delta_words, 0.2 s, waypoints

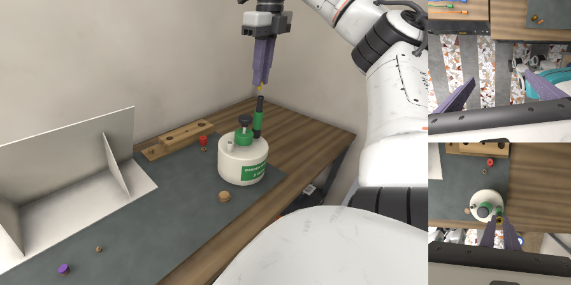R 131 193 585, 0 100 0, 80 0 60, 17. L -337 132 -254, 0 100 0, 62 0 78, 128. Base. Head -51 35. Camera 503, 0 57 82, 100 0 0

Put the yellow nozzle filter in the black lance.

R right 6 down 10 near 9 tipaway 0 close 5 L left 1 B500500500
